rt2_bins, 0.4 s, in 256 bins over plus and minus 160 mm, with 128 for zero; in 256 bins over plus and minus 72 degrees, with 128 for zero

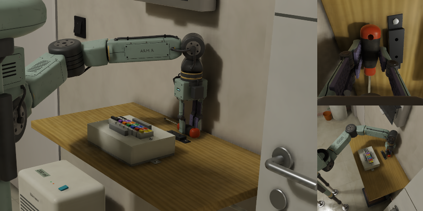R 773 -210 25, 1 1 -100, -87 50 0, 30. Base. Camera -564 -897 543, 82 49 -29, 52 -85 3

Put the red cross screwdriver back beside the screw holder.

0 128 128 128 128 128 128 168 128 128 128
